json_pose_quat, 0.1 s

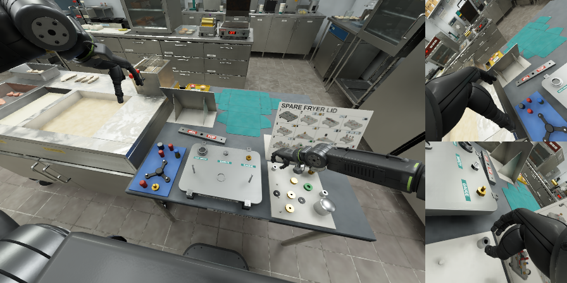R 535 -224 868, 0 0 -100, 75 66 0, 29, tips 13 18 104, 20 60 106, 5 60 105, -9 33 55, -18 33 50. L 469 322 1224, 0 0 -100, -100 0 0, 81, tips 13 11 103, 20 -89 104, 5 -90 105, -9 -34 56, -18 -33 50. Base. Camera 130 14 1442, 64 12 -76, 18 -98 0
{"right": {"position": [0.535, -0.224, 0.868], "rotation": [0.000, -0.410, -0.912, -0.001], "gripper": 0.029, "thumb": [0.013, 0.018, 0.104], "index": [0.020, 0.060, 0.106], "middle": [0.005, 0.060, 0.105], "ring": [-0.009, 0.033, 0.055], "little": [-0.018, 0.033, 0.050]}, "left": {"position": [0.469, 0.322, 1.224], "rotation": [0.001, 0.707, -0.707, 0.000], "gripper": 0.081, "thumb": [0.013, 0.011, 0.103], "index": [0.020, -0.089, 0.104], "middle": [0.005, -0.090, 0.105], "ring": [-0.009, -0.034, 0.056], "little": [-0.018, -0.033, 0.050]}, "base": [0.000, 0.000, 0.000]}

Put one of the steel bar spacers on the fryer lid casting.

{"right": {"position": [0.535, -0.223, 0.859], "thumb": [0.013, 0.018, 0.105], "ring": [-0.009, 0.033, 0.056]}, "left": {"thumb": [0.013, 0.010, 0.103], "middle": [0.006, -0.090, 0.105]}}
